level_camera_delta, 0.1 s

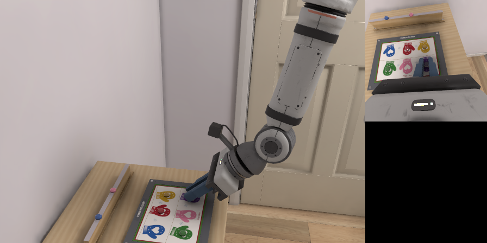R 14 520 631, -72 68 16, 22 0 98, 12. Camera 548, -1 48 88, 100 1 0

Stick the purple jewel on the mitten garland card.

R500501500500500499512
